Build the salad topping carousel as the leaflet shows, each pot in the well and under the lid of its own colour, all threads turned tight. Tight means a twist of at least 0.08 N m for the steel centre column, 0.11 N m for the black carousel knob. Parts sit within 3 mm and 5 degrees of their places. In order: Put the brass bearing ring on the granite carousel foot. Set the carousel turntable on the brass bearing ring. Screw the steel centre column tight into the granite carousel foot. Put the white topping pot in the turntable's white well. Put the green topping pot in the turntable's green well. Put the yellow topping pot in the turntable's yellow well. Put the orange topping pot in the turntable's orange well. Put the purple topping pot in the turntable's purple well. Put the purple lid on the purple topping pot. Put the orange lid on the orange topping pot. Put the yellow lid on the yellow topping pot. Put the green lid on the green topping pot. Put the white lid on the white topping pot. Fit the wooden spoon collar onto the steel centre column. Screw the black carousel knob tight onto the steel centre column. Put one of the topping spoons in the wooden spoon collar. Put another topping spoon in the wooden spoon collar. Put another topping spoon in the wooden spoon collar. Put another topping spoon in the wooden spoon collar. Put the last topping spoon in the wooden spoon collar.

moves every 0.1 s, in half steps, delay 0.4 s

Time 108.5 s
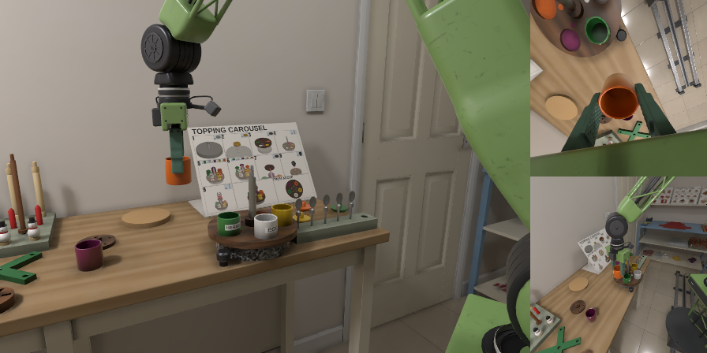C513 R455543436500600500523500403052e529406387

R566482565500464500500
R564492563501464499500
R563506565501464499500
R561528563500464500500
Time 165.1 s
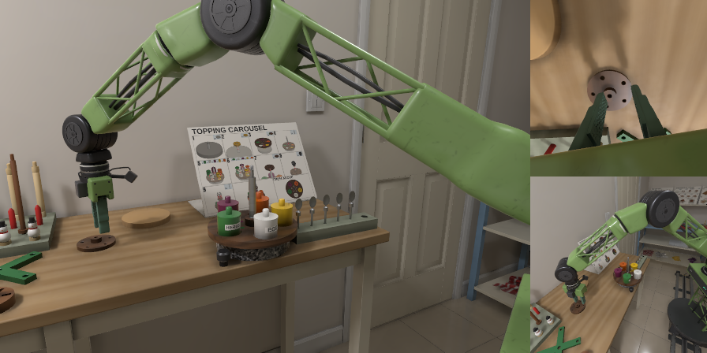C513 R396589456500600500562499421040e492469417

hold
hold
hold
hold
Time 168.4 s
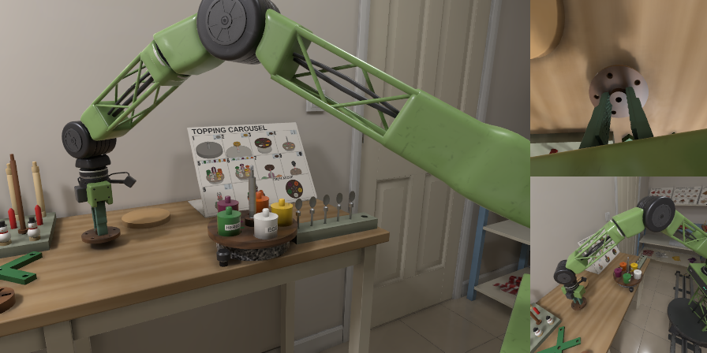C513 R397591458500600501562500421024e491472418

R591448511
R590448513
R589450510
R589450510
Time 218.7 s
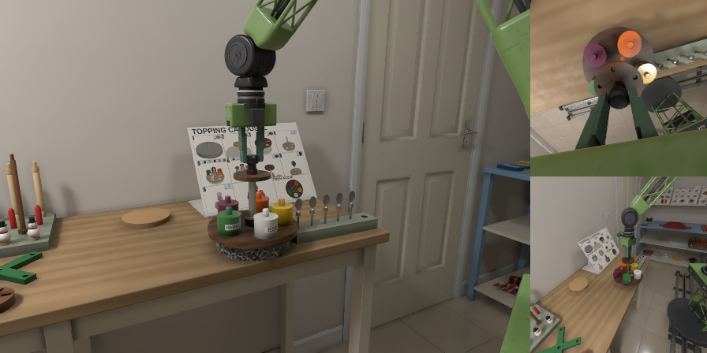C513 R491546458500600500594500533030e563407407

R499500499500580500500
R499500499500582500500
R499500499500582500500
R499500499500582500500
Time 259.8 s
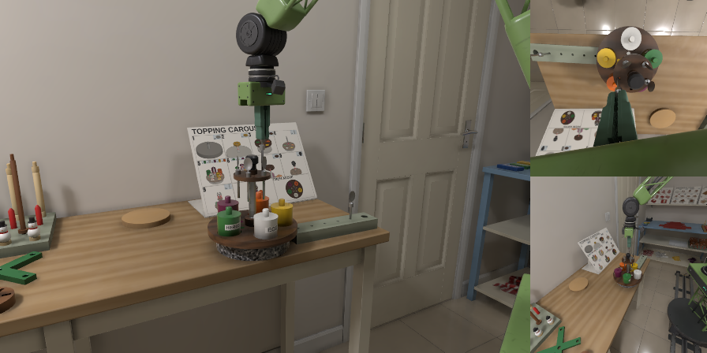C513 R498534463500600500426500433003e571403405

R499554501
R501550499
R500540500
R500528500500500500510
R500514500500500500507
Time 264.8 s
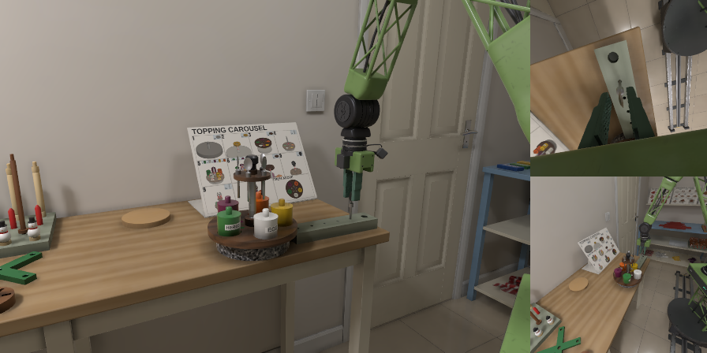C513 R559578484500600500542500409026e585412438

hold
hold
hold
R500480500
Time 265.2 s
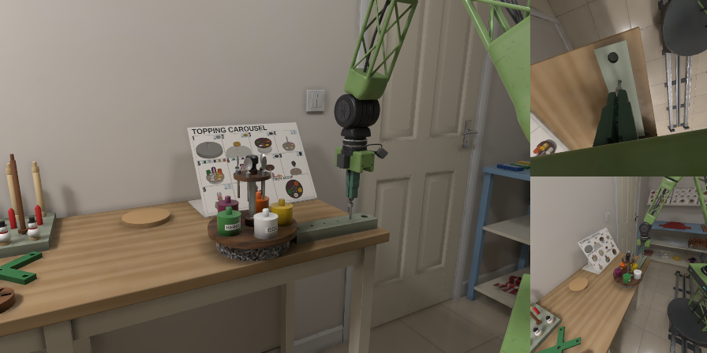C513 R559577484500600500542500409003e585412438

R500460500
R500446500
R499442501
R496424499499504499500
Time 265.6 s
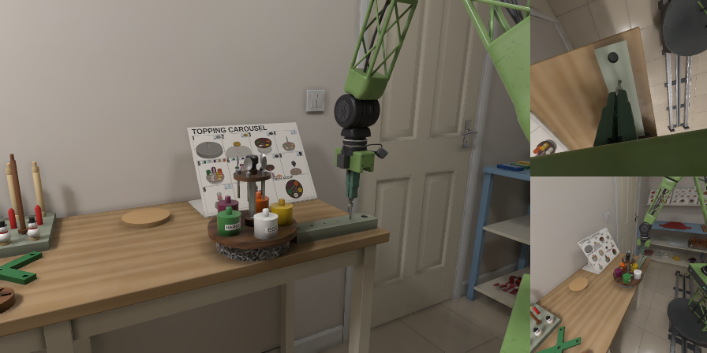C513 R559578484500600500542500409003e585412438

R494406497500508500500
R487396496500516500500
R479396494500526500500
R466404493499542499500
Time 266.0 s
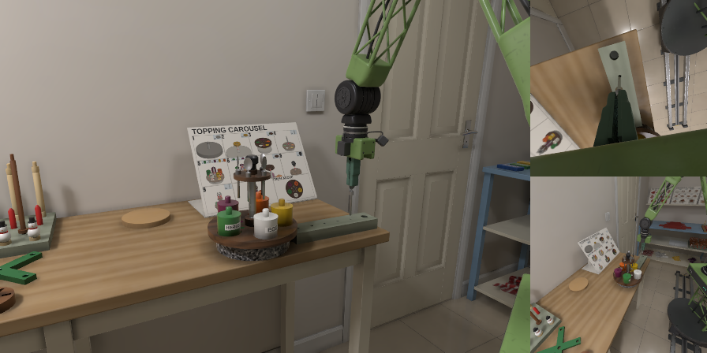C513 R559567484500600500542500409003e589407430

R456416489499554499500
R450440489500562500500
R449462485500564500500
R447478486500566500500
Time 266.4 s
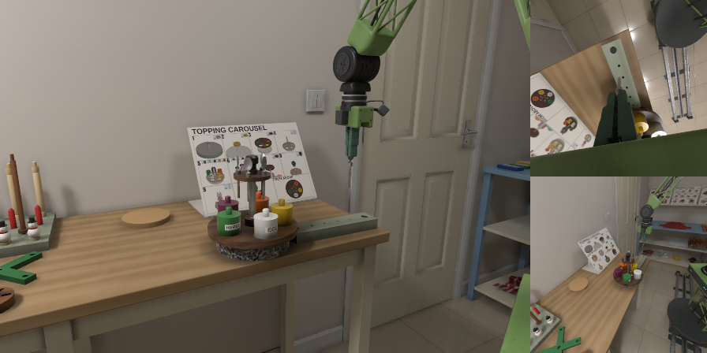C513 R556546484500600500530500405003e596399414

R447482486500566500500
R449484485499566501500
R449484487500566503500
R449482487500564500500
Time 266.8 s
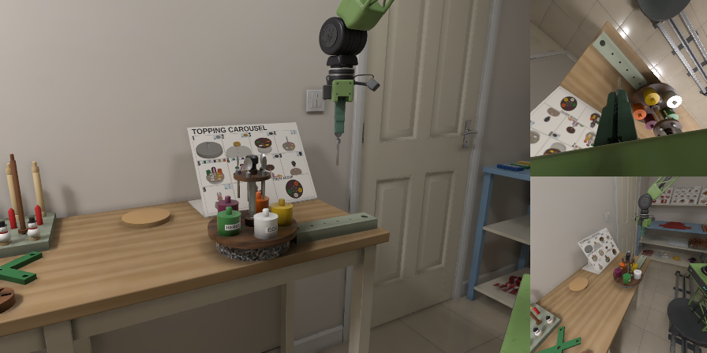C513 R546532481501600500487500401003e597397406

R447482486500564500500
R447484486500566500500
R449484485500566500500
R449484487500566500500
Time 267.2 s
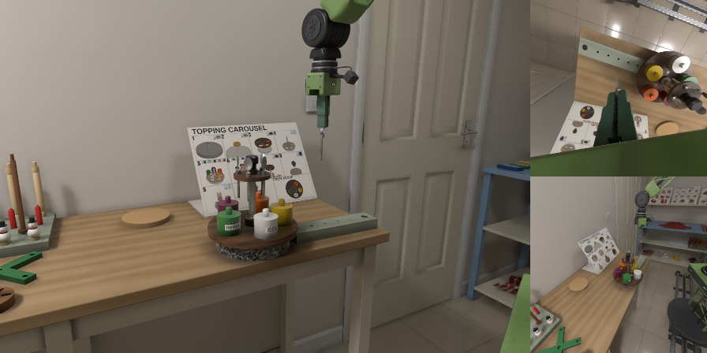C513 R535528478500600500442500419003e593397404

R447484486500566503500
R449482487500566503500
R449482485500566500500
R447482486500566500500
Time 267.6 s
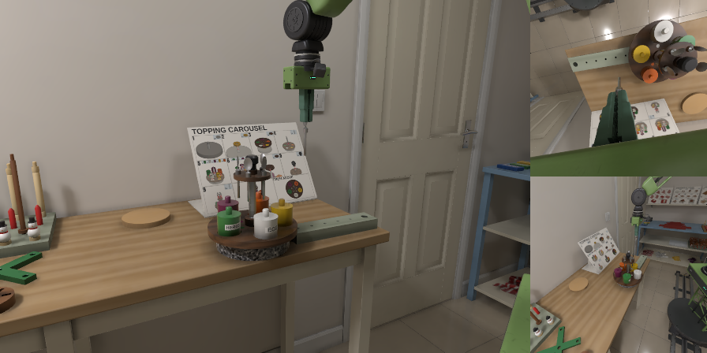C513 R524524475501600500410501455003e589398403

R447484486500566500500
R449482487500566500500
R449486487500564500500
R449486487500564500500
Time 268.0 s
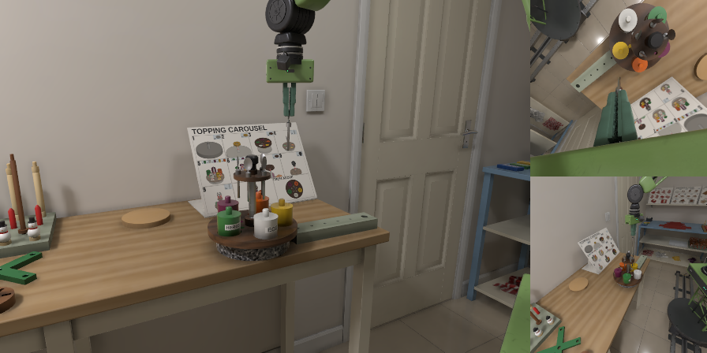C513 R513521472500600500400500503003e584399403

R449488485499566501500
R449496485500566500500
R450508486501562501500
R463538490501546501500
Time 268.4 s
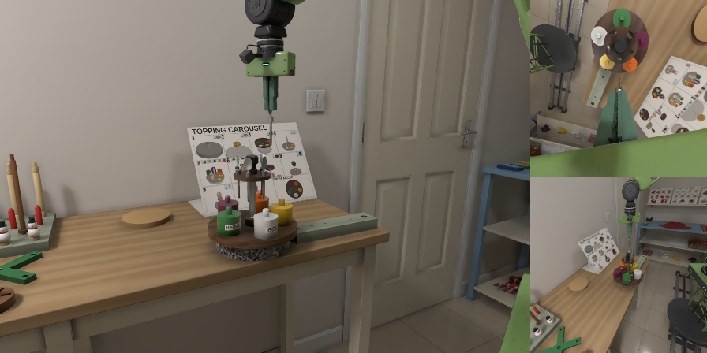C513 R502517469501600500413501550003e579400402

R479564496500528500500
R490564499500514500500
R496548499
R501524499
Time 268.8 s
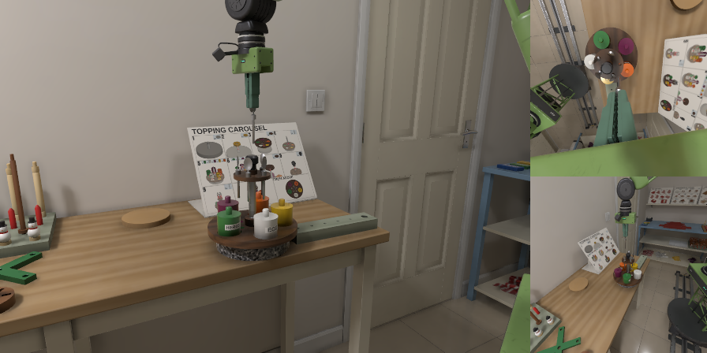C513 R491516466500600500446500584003e573402403

hold
R500502500
hold
hold
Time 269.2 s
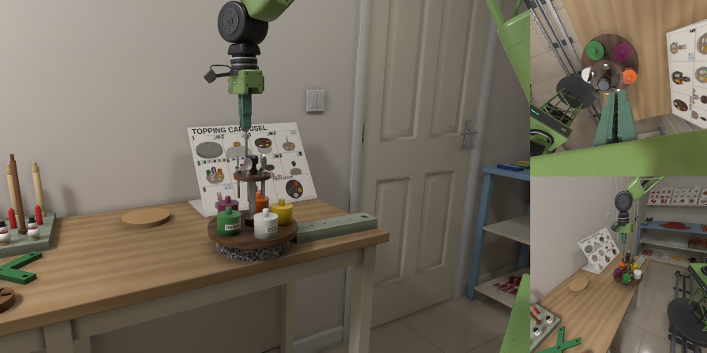C513 R488529465500600500458500591003e567405406

R499510499
R499520499
R499522499
R500518500
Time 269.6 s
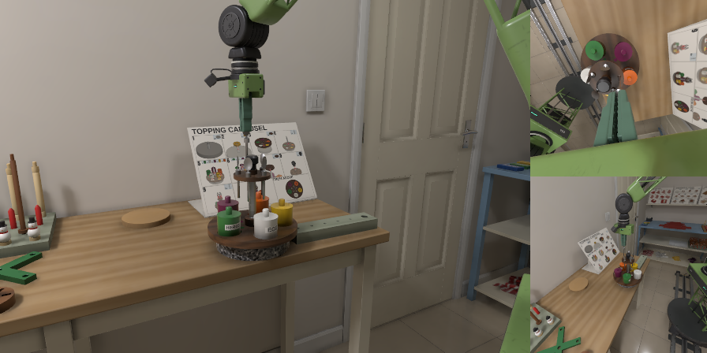C513 R488530465500600500458500591003e566406406

hold
R500504500499500501500
hold
hold
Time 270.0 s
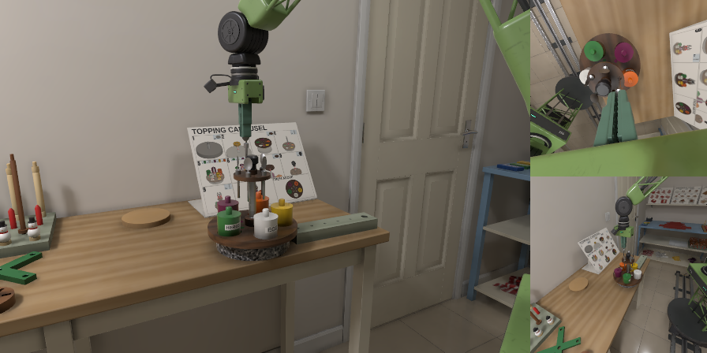C513 R487533465500600500458500591003e565406407

R499520499
R499542499
R500554500
R500550500
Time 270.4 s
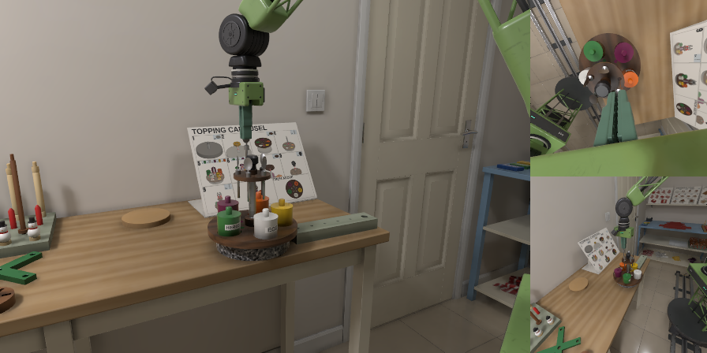C513 R488534465500600500458500591003e565407408

R499542499
R499528499500500500510
R501512499500500500507
R501504499
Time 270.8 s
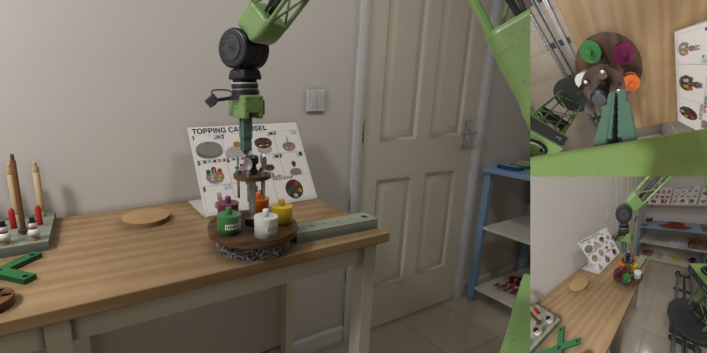C513 R488543465500600500458500591003e562409410

hold
hold
hold
R499484501
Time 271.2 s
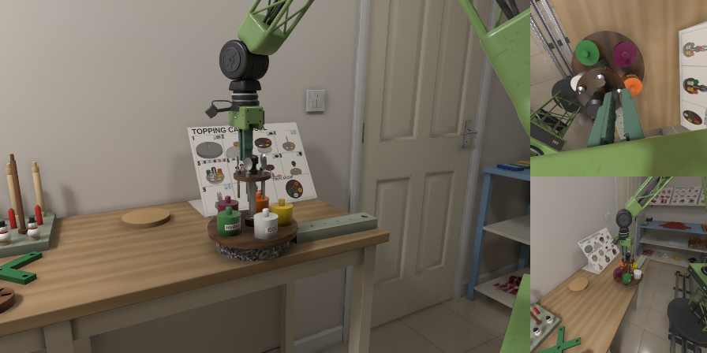C513 R487548465500600500458500591013e559410412

R497468503
R500462503
R499466501500500500537
R500462500
R503454497
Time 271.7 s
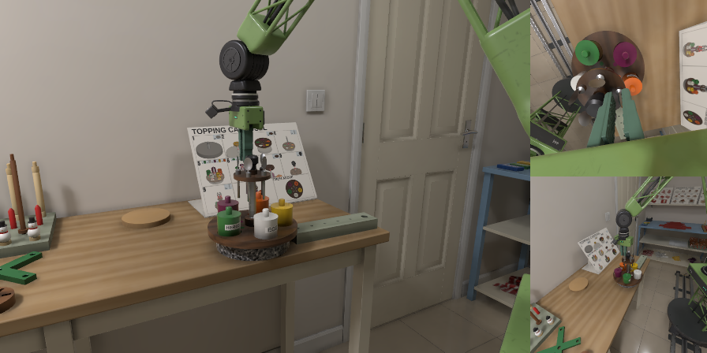C513 R487547465500600500458500591013e559410412

R519448485
R537444472
R557450457
R565464451
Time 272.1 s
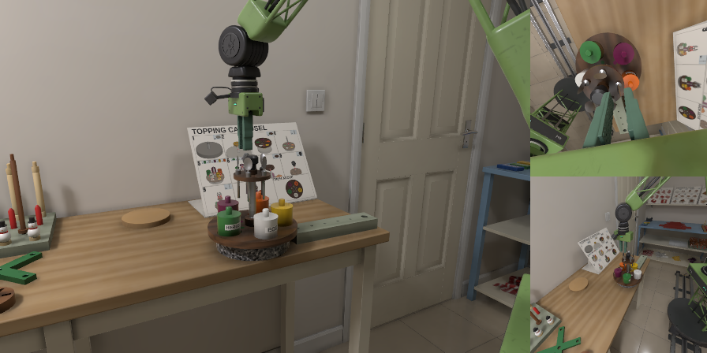C513 R487539465500600500458500591025e563408409

R566476450
R561482456
R546488466
R533490476
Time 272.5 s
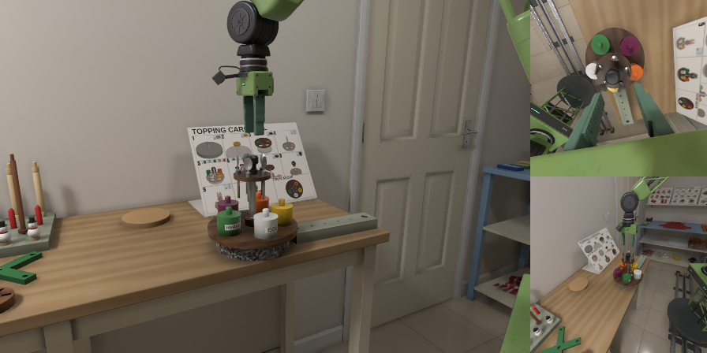C513 R495528460500600500458500591050e573402402

R517494488
hold
hold
hold
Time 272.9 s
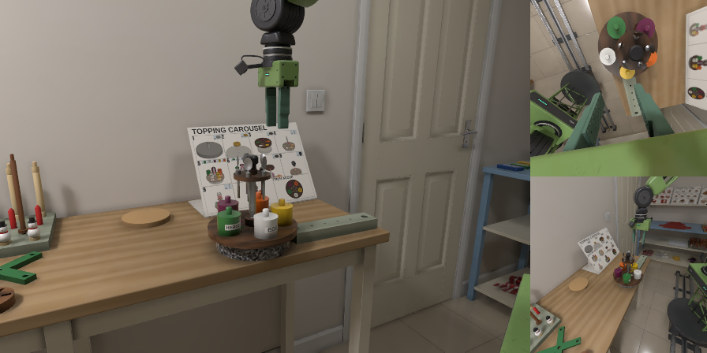C513 R507524451500600500458499591050e585396393

hold
hold
hold
hold
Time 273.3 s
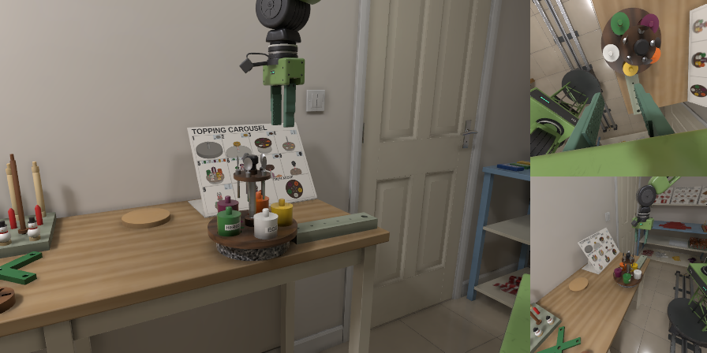C513 R509523449500600500458500591050e587396391

hold
hold
hold
hold
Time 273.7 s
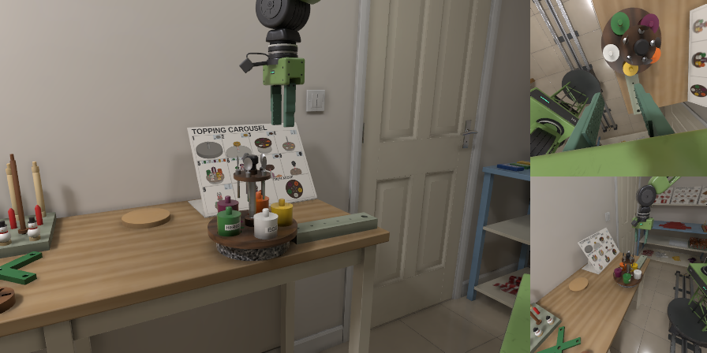C513 R509523449500600500458500591050e586396392

hold
hold
hold
hold
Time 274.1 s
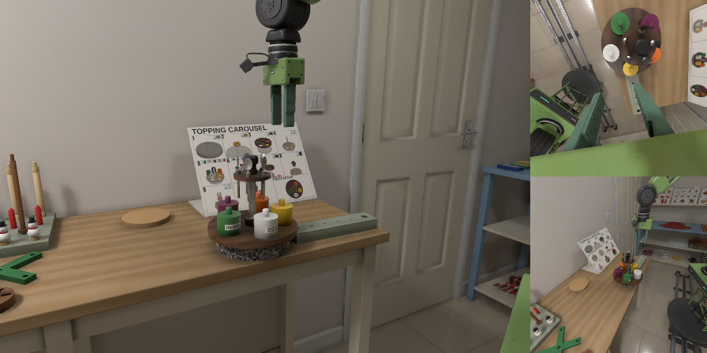C513 R509523449500600500458500591050e586396392

done
